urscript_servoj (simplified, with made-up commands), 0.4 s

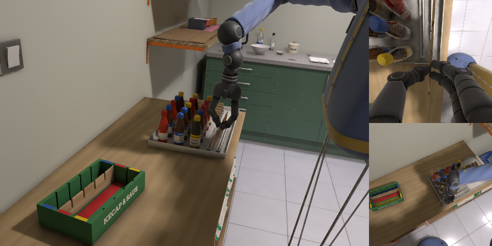R joints 92 62 -120 133 -68 -21 -24, 498 -342 151, 5 -1 -100, -100 -3 -5, 0, tips 0 -11 176, 15 9 177, -15 9 177. Torso joints 922. Base. Camera 288 879 663, 26 -88 -39, -95 -31 7
servoj([1.6123, 1.0784, -2.0945, 2.3188, -1.1788, -0.3646, -0.4237])
rq_move(255)
set_thumb([0.000, -0.011, 0.176])
set_index([0.015, 0.009, 0.177])
set_middle([-0.015, 0.009, 0.177])
set_torso([0.922])
set_base([0.000, 0.000, 0.0000])

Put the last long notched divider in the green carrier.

servoj([1.5928, 0.8348, -2.0592, 2.3197, -1.2141, -0.3328, -0.1525])
rq_move(254)
set_thumb([0.000, 0.015, 0.162])
set_index([0.015, -0.011, 0.168])
set_middle([-0.015, -0.011, 0.168])
set_torso([0.920])
set_base([0.000, 0.000, -0.0004])
